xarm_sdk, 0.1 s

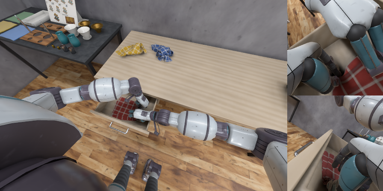R 359 162 702, -1 42 -91, 0 91 42, 37, tips 22 29 154, 30 87 154, 6 86 154. L 467 172 684, 0 36 -93, -1 93 36, 0, tips 23 -52 151, 33 -68 154, 6 -65 152. Base. Head 20 60. Camera 177 23 1429, 47 17 -87, 34 -94 0
right.set_servo_cartesian([358.7, 161.6, 702.1, 155.4, -0.5, -180.0])
right.set_gripper_position(263)
right.move_thumb(22.0, 29.2, 153.5)
right.move_index(30.1, 86.7, 154.2)
right.move_middle(5.9, 86.2, 154.4)
left.set_servo_cartesian([466.8, 172.3, 684.1, 159.1, -0.1, -179.6])
left.set_gripper_position(0)
left.move_thumb(22.7, -51.6, 151.3)
left.move_index(32.7, -68.4, 154.5)
left.move_middle(5.9, -65.2, 151.9)
base.move(0.0, 0.0, 0.0)
head.move(20.2, 60.3)

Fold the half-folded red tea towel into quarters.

right.set_servo_cartesian([357.6, 155.8, 732.1, 155.5, -0.5, -179.9])
right.set_gripper_position(256)
right.move_thumb(21.6, 29.8, 153.3)
right.move_index(30.1, 85.7, 154.7)
right.move_middle(5.9, 86.2, 154.5)
left.set_servo_cartesian([466.6, 172.3, 684.1, 159.1, -0.1, -179.7])
left.move_thumb(26.5, -84.0, 135.1)
left.move_index(28.6, -43.8, 142.7)
left.move_middle(6.2, -57.8, 148.2)
base.move(-0.1, 0.1, 0.0)
